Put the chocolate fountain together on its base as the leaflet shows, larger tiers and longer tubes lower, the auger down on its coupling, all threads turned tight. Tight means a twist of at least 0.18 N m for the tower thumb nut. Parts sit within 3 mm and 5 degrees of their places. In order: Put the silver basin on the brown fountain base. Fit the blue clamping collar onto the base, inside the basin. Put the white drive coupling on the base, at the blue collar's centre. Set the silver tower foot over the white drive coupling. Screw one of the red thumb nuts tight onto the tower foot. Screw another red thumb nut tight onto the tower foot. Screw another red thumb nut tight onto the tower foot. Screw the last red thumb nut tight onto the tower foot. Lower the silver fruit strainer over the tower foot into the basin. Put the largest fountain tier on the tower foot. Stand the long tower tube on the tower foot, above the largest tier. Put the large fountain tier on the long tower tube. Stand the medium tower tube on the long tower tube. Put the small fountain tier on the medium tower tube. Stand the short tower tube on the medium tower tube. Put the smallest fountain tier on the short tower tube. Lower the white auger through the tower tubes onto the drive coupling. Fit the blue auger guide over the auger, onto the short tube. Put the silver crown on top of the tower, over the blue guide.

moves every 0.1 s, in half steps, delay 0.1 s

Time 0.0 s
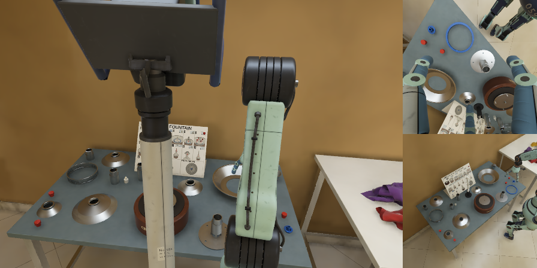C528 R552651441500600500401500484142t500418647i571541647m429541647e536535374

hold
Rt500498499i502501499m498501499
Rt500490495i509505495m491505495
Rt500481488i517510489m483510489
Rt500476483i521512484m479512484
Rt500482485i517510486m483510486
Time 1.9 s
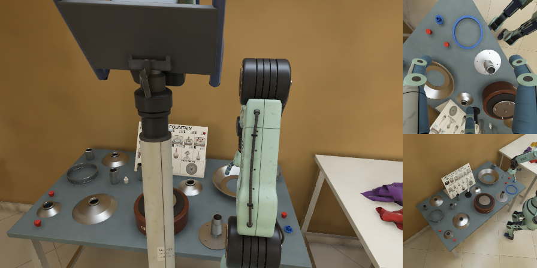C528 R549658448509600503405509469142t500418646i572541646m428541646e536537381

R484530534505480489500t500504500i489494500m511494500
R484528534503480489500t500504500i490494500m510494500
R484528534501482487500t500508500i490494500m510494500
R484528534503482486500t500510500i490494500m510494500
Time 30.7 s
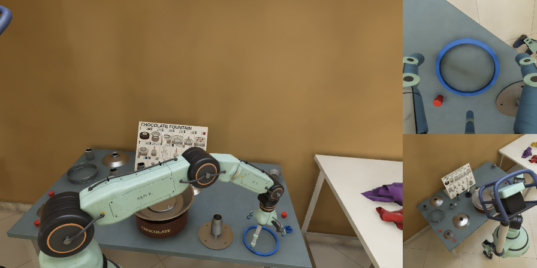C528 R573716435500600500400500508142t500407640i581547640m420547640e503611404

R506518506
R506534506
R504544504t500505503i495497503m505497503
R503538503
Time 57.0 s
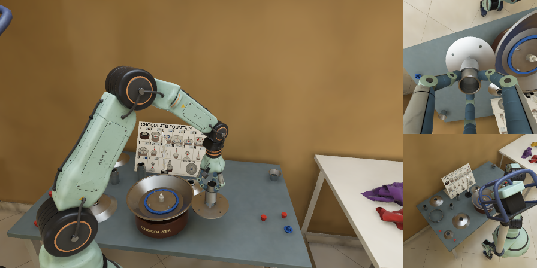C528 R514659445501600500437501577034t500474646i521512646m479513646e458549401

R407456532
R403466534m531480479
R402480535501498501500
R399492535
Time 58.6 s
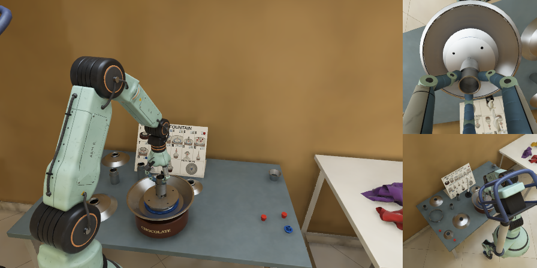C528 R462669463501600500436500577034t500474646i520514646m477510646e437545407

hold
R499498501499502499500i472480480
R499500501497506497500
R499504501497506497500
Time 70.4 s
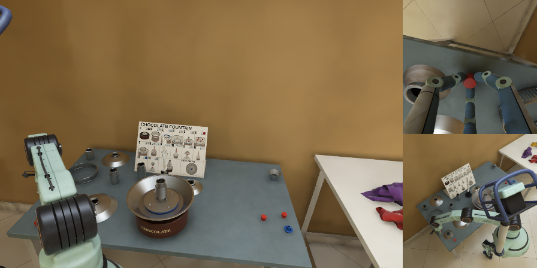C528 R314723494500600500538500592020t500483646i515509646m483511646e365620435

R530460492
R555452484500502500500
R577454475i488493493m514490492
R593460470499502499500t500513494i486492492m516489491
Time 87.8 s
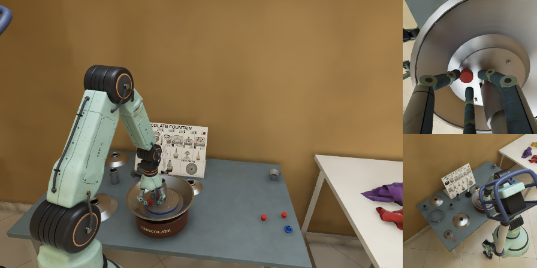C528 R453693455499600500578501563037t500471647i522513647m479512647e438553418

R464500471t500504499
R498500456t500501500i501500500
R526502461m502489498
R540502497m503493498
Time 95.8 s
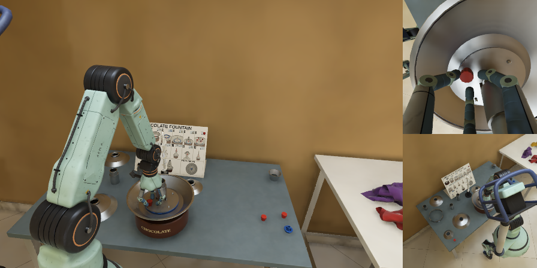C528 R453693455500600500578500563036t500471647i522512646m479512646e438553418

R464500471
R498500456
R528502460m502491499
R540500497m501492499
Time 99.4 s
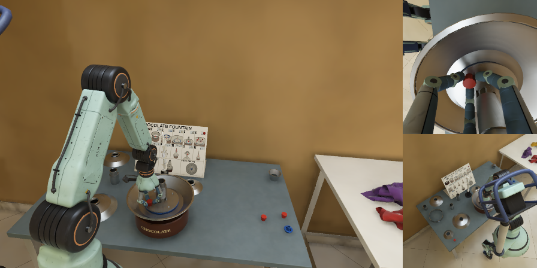C528 R450694454500600500551500586023t500481646i516509645m482510646e437553418

R500498500500594500500t500508497i491496496m510493495
R500500500500590500500t500510495i487494493m513491493
R500500500500554500500t500503499i495498498m505497498
R500500500500512500500t500497501i501502501m498501501
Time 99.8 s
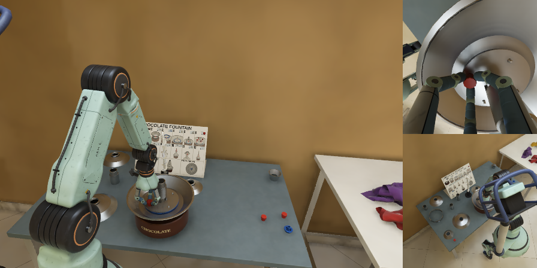C528 R450693454500600500592500540021t500483646i516507646m484512646e437553418

R500500500500462500500t500495501i503503501m495502501
R500500500500424500500t500498500i500501500m498500500
R500500500500408500500t500498500i501501500m498501500
R500500500500412500500t500498500i501501500m500499500
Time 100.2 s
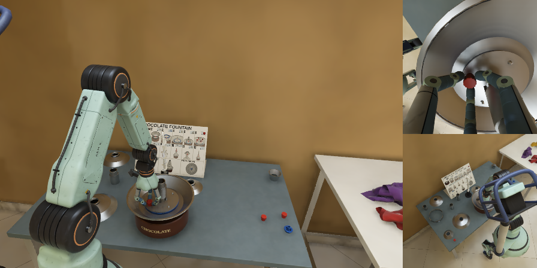C528 R450693454500600500581500559027t500479647i518509647m481513646e437552418

R500500500500444500500i502502500
Rm500499500
hold
Rt500505500i496498500m504497500
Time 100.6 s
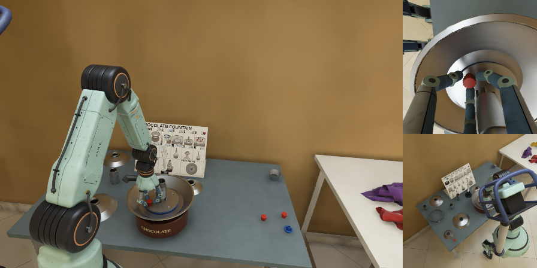C528 R450693454500600500549500587029t500477647i519510646m481512646e437552417

Rm508495500
Rt500505500i496498500m504497500
Rt500501500i495498500m499500500
Rt500506497i494497497m507495496
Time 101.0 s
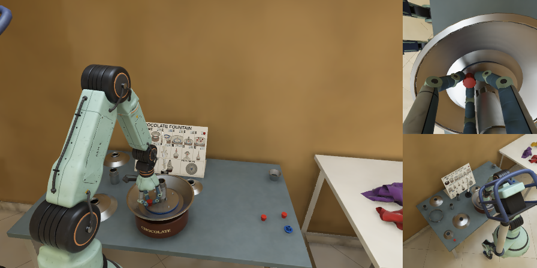C528 R451693454500600500550500587023t500481647i516509647m483511647e437552417

Rt500515493i483490490m520488489
R500502500499502501500t500520490i478487485m526484484
R500500500500514500500
R500500500500528500500t500520490i477487485m526485483
R497500500500536500500t500519490i478488486m524485485
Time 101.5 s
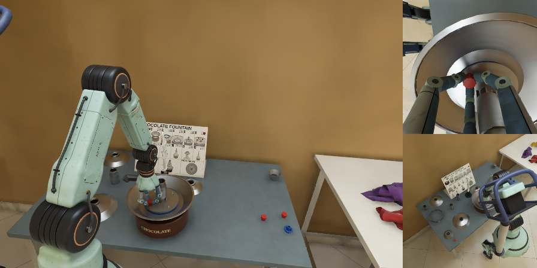C528 R451693454500600500553500585019t500482646i515508646m484510647e437553418

R499500501500538500500t500521489i475487483m526483482
R499500501500538500500t500523487i471487480m527479479
R499498501500538500500t500525485i467487477m528477477
R497498503501538501500m527476477
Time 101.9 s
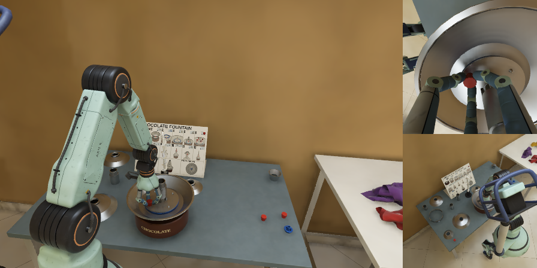C528 R451694453500600499574500567019t500483646i517505646m488513646e437553418

R497500503503538500500i466488477m526476477
R497498503501538499500i466489477m526475477
R497498503500534500500
R499498501500522500500
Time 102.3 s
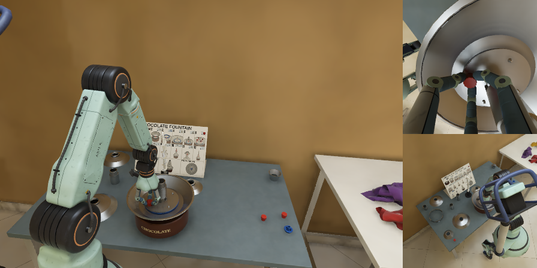C528 R451694453500600500590500544019t500483646i516506646m487512646e437553418

hold
Rm526474477
hold
Rt500519490i473491484m523482484
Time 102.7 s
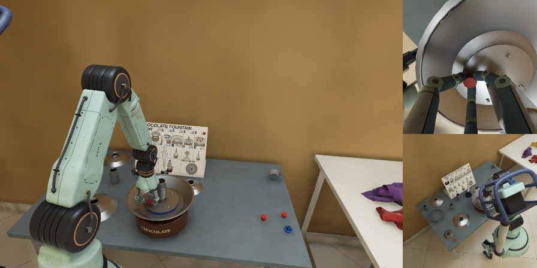C528 R451694453500600500593500536019t500483646i516506646m487512646e437553418

R497500503t500507497i490497496m508492496
R497500503501492501500t500499500i501500500m499500500
R499500504501460501500t500497500i502501500m497501500
R500500503500428500500t500496500i504502500m497501500
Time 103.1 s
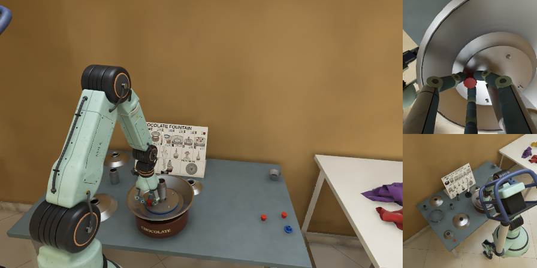C528 R451693453500600500591500542022t500482646i518507647m485513647e437552418

R499500501500414500500m499502499
R499500501500416500500t500498500i502501500
R500500500500448500500
Rm499500500
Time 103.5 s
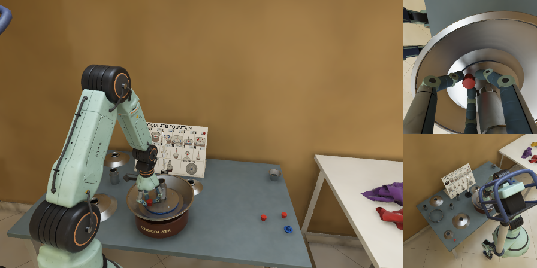C528 R450693454500600500552500585028t500478646i520509646m483515646e437553418

Ri500502500m498498500
Rt500504500i495500500m502494500
Rm505493500
Rt500504500m503496500
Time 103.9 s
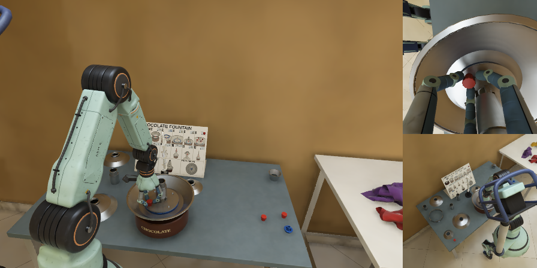C528 R450693454500600500550500587026t500480646i518510646m482512647e437553418

Rt500499500i496498500m498500500
Ri496498500
Ri498499500
Rt500511496i489494494m513491494
Rt500517492i482490488m522487488
Rt500515494i484491490m519489490
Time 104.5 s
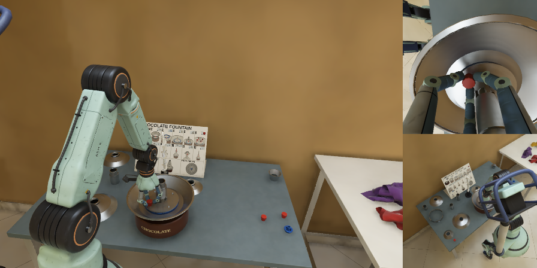C528 R450693454500600500550500587022t500480646i514508647m482511647e437553418

R500500500500512500500t500516492i481489488m521488488
R500500500500524500500t500518491i479488486m524486486
R500500500500530500500
R500500500500532500500m522485486
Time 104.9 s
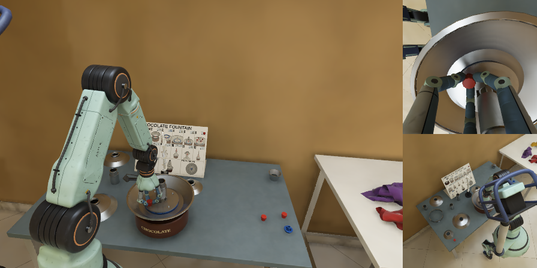C528 R450694454500600500557500582019t500482646i514507646m485511646e437553418

R499500501500532500500t500521489i474488482m523482483
R499500501500532500500t500523487i470488479m525480481
R499498501500532500500t500525485i467488476m527477478
R499498501500532500500i468489477m526476478
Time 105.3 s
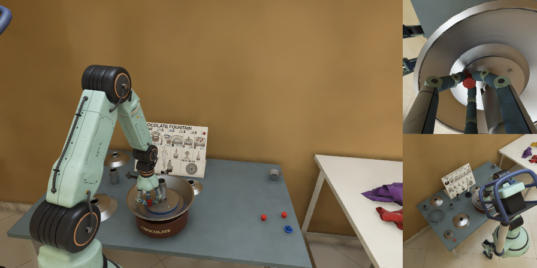C528 R451694454500600500575500567019t500482646i515504645m487513646e437553418

R500498500500532500500i467490477m525474478
R500498500500532500500i467491477
R499498501500532500500t501524486i466492477m523472477
R500498500500528500500
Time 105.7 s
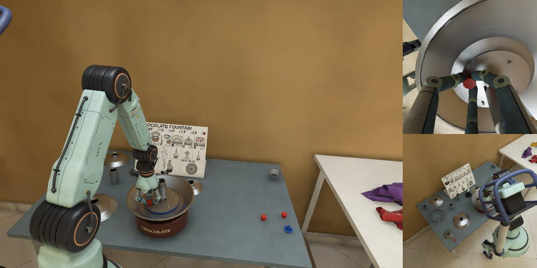C528 R451694454500600500590500544018t500483645i515503645m488514646e437553418

R500498500500518500500
Rt501524486i466493477m522470477
hold
Rt501524486i465494477m522469477
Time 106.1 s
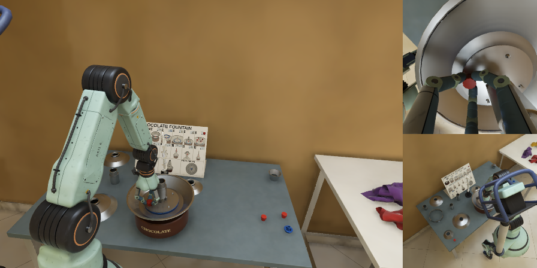C528 R451694454500600500594500535018t500483645i515503645m488514646e437553418

Rt501518491i472492483m520477483
R499498499t500506497i490498496m507492496
R499498499503494500500t500499500i501500500m499501500
R499498499503462500500t500497500i502502500m497501500
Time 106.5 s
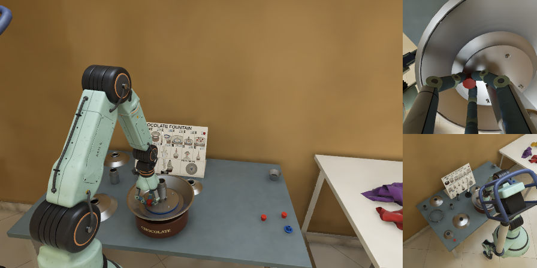C528 R451694454500600500594500535019t500482646i516503645m488514646e437553418

R499498499500428500500t500497500i502502500m497501500
R500498500499412499500
R500500500500416500500t500500499i501500499
R500500500500446500500t500501500
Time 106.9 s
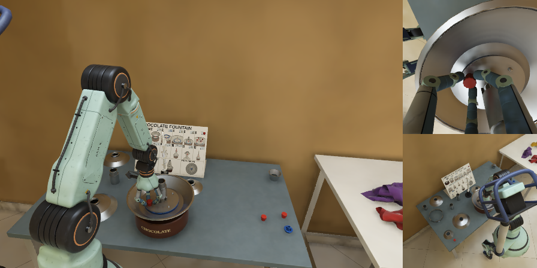C528 R450693454500600500569500572026t500479646i518506646m484516646e437552417

R500500500500480500500t500499500i502503500m498499500
Rt500498501i502504501m497497500
Rt500503501i496503501m501493500
Rt500508501i496501501m501494500
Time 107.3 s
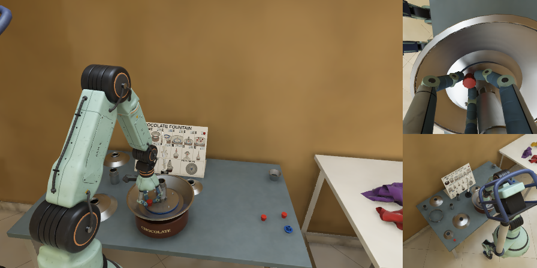C528 R450693454500600501550500587028t500479646i519508646m483515646e437552417

Rt500504501m502496501
Rt500499500i496498500m498499500
Ri496498500
Rt500504499i499500500m502497499
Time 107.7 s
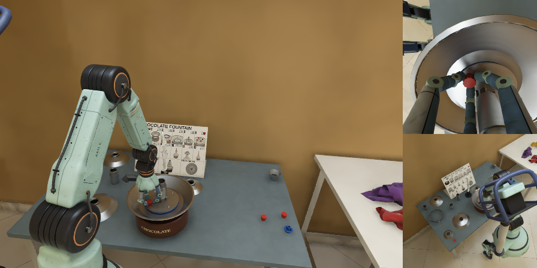C528 R450693454500600501550500587023t500481648i516509647m482512647e437552417

Rt500514494i489494493m515491493
Rt500520490i480489487m523487487
R503500500500502500500t500521489i478487485m525485485
R501500501500512500500
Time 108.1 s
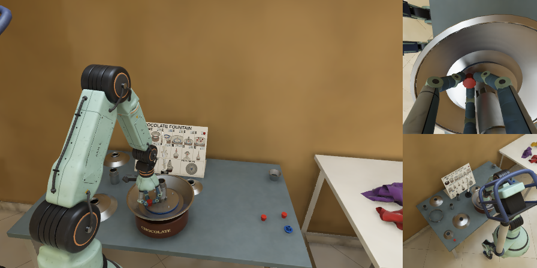C528 R450693454500600501550500586020t500483647i514508646m484511647e437552417

R501500501500524500500t500521489i476487484m525484483
R501500501500530500500t500523488i474487483m526482482
R500500500500532500500t500523487i473488481m526481481
R500498500500532500500t500525486i471488480m526479480
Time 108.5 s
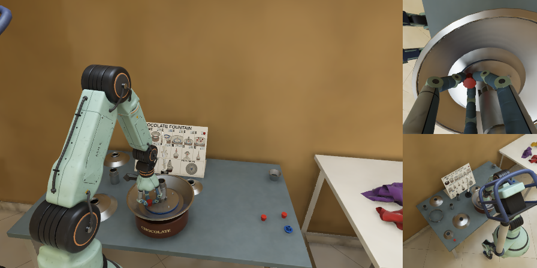C528 R451693454500600500562500578019t500483646i515505646m486512646e437553417

R500498500500530500500t500526485i467488477m527476478
R499500501500530500500i466489477m525475478
R499498501500532500500i466491477
R500498503500532500500m523474479
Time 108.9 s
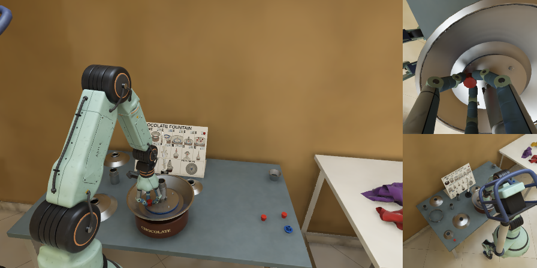C528 R451694453500600500579500562019t500483646i517503646m489514646e437553418

R499498501500532500500i466492478m522473479
R499498501501532499500
R499498501503530500500
R499498501501520501500t501525486i465494478m521472479
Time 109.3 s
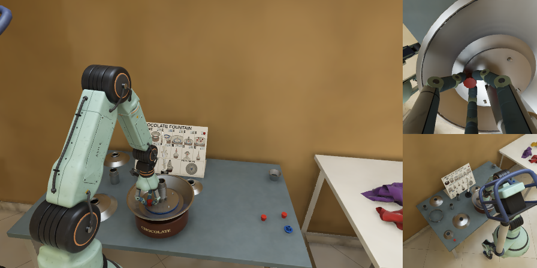C528 R451694453500600500591500542019t500483646i517504646m488514646e437553418

hold
hold
Rt501519490i472492483m519478484
Rt500507497i490498496m506492496
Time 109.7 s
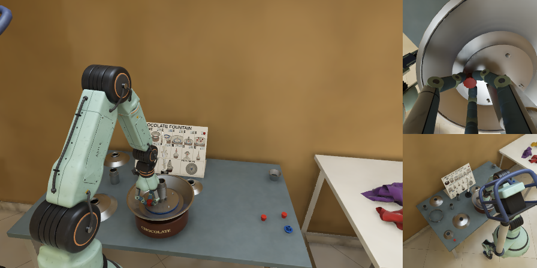C528 R451694453499600500594500535019t500484646i517504646m488514646e437552417

Rt500499500i501500500m499500500
Rt500497500i502502500m497501500
Rt500495500i504502500m496502500
Rt500493500i505506500m493500500
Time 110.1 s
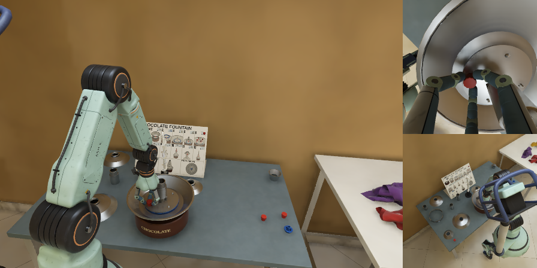C528 R450693454500600501594500534024t500481647i519505646m485516646e437552417

Ri503506501m492498500
Rt500497500m495497501
Ri500503500m498497500
Ri500502500
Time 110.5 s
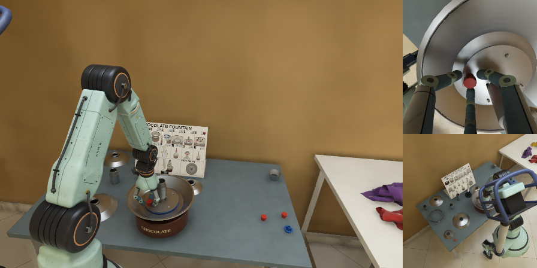C528 R450693454500600501594500534035t500475647i522511646m478513647e437552417

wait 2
R500488500t500498500i502501500m499501500
R500472500
R499448499
R493428499m499500500
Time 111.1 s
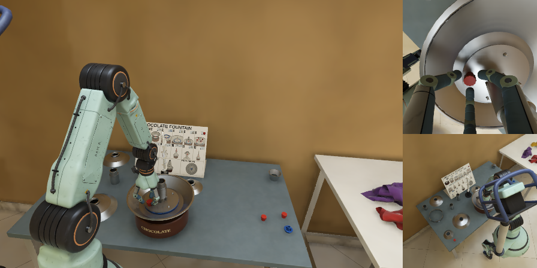C528 R450690454500600501594500534037t500473647i523513646m478513646e437551415

R473420499499498499500
R452428498499492499500
R428456497500480500500
R412488496499470501500
